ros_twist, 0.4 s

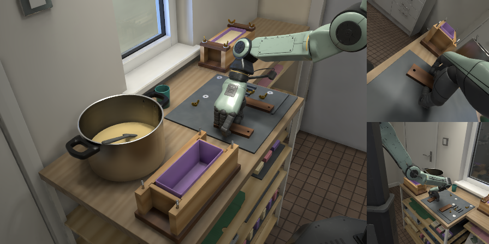R 421 -323 6, 0 0 -100, 72 69 1, 29, tips 22 23 129, 22 90 130, 8 52 90, -14 48 80. Base. Camera 757 498 703, -17 -78 -60, -97 24 -4

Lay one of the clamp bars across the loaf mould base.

twist: {linear: {x: 0.001, y: 0.001, z: -0.001}, angular: {x: 0.00, y: 0.00, z: 0.00}}
gripper: {position: 0.027}
thumb: {thumb_x: 0.000, thumb_y: 0.006, thumb_z: -0.002}
index: {index_x: 0.000, index_y: -0.008, index_z: 0.001}
middle: {middle_x: 0.000, middle_y: 0.000, middle_z: 0.000}
ring: {ring_x: 0.000, ring_y: 0.000, ring_z: 0.000}
cmd_vel: {linear: {x: 0.000, y: 0.000}, angular: {z: 0.000}}
